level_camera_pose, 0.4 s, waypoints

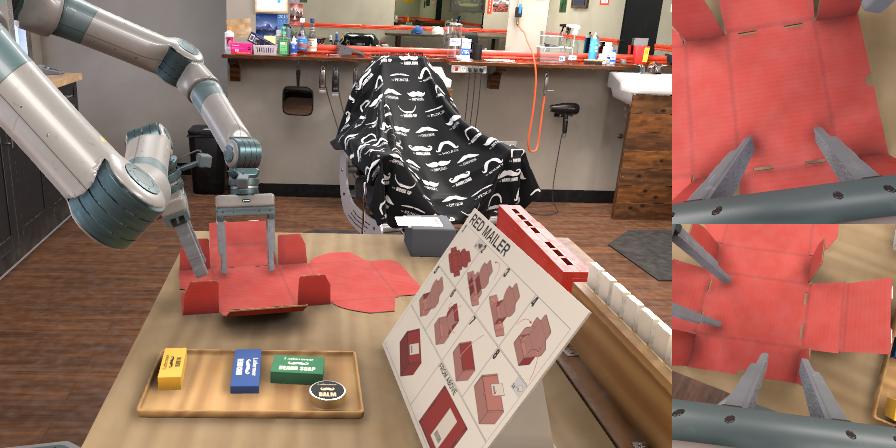R -255 500 1258, 30 95 12, 25 4 -97, 50. L -183 576 1445, 7 96 -27, -97 0 -25, 95. Base. Camera 594, 1 31 95, 100 -3 0
R436625565530595512525504403050 L454644611507596473403500475095 B500500500

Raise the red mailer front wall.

R437623556575564519524500403050 L454648611507596473403500475096
